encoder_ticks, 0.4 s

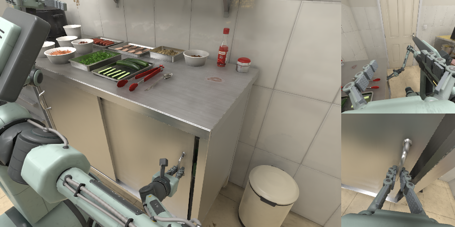R joints 55 91 -110 131 -46 -43 -59, 461 -332 627, 90 12 -42, 13 -99 -1, 10. L joints 71 37 -2 111 -48 80 5, 351 112 1209, -13 -99 -7, -98 12 17, 116. Torso joints 206. Camera -22 -610 1273, 70 46 -55, 55 -83 1
2677,3087,796,3544,1522,1564,1371,10,2860,2470,2022,3308,1505,2962,2106,116,206

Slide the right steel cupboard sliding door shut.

2677,3118,805,3524,1499,1604,1404,0,2860,2470,2022,3308,1505,2962,2106,116,206
